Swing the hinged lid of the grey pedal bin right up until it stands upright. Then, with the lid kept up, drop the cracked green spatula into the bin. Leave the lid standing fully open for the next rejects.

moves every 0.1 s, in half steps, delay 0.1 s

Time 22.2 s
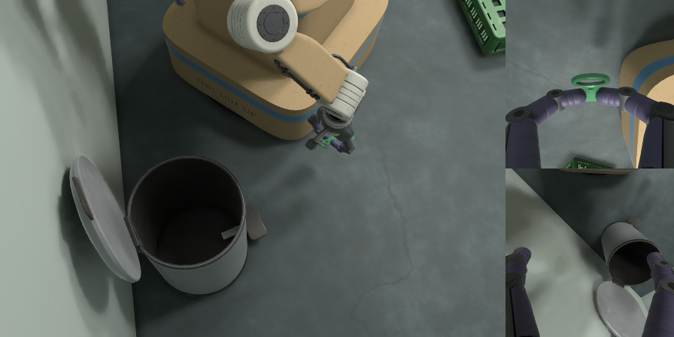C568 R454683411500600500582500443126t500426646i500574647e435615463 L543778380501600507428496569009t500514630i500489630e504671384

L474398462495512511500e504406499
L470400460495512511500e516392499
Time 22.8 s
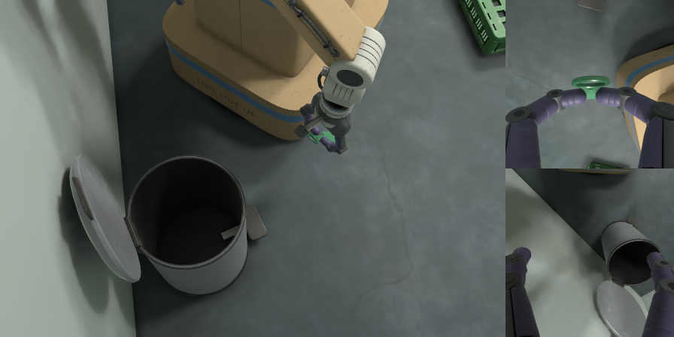C568 R454683411500600500582500443126t500426646i500574647e435615463 L532747366490599500439494579009t500514630i500489630e508639389

L443416457494516512500t500491495i500512493
L437420456494516512500
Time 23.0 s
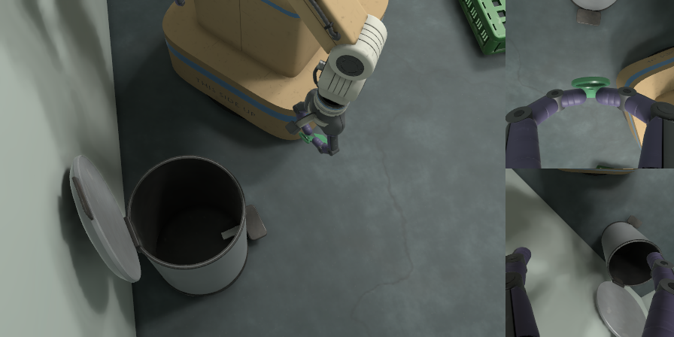C568 R454683411500600500582500443126t500426646i500574647e435615463 L526739361486599499444493583009t500514630i500489630e508633393

L430426456492516513500
L424434458492516513500
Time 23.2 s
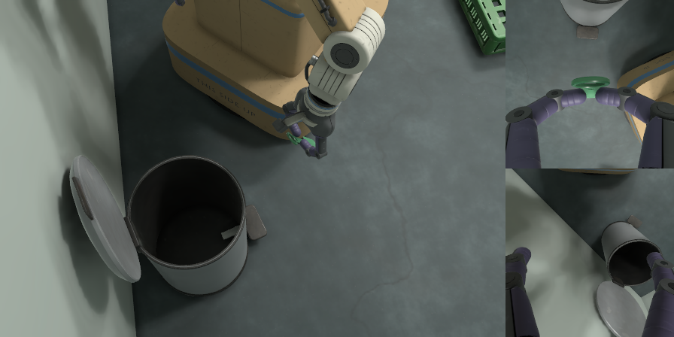C568 R454683411500600500582500443126t500426646i500574647e435615463 L519731356481598497449493586008t500514630i500489630e509629396

L417444458491518516500e510480508
L411452457491518516500e510488498
